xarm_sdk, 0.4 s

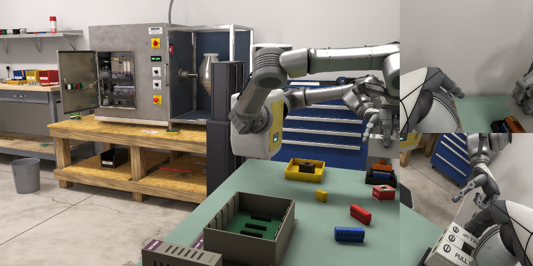R 555 -406 954, 1 0 -100, 0 100 0, 49, tips 13 19 134, 26 84 136, 7 84 135, -11 47 60. L 553 -263 921, 0 -79 -62, -100 -1 0, 68, tips 9 7 134, 16 -109 135, 7 -47 80, -11 -43 71. Base. Camera 536 -1584 1218, -44 87 -22, 89 45 -1
right.set_servo_cartesian([555.1, -405.5, 953.9, -179.9, 0.4, 179.8])
right.set_gripper_position(402)
right.move_thumb(13.3, 18.6, 134.0)
right.move_index(25.9, 83.6, 135.6)
right.move_middle(7.2, 84.0, 135.4)
right.move_ring(-10.8, 47.0, 60.2)
left.set_servo_cartesian([553.3, -262.7, 921.1, 179.9, -51.8, -89.5])
left.set_gripper_position(561)
left.move_thumb(9.2, 6.8, 133.6)
left.move_index(15.8, -108.7, 135.3)
left.move_middle(7.0, -46.9, 80.4)
left.move_ring(-10.8, -43.4, 71.0)
base.move(0.0, 0.0, 0.0)

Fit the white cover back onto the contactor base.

right.set_servo_cartesian([555.3, -406.4, 943.9, -180.0, 0.4, 179.9])
right.set_gripper_position(279)
right.move_thumb(19.3, 69.2, 113.9)
right.move_index(22.9, 54.9, 128.4)
right.move_middle(6.0, 57.2, 126.3)
left.set_servo_cartesian([553.5, -262.3, 920.9, 179.8, -51.8, -89.4])
left.set_gripper_position(558)
left.move_thumb(9.2, 6.7, 133.7)
left.move_index(15.8, -108.6, 135.3)
left.move_middle(7.0, -46.9, 80.5)
left.move_ring(-10.8, -43.0, 71.1)
base.move(0.2, 0.2, 0.0)
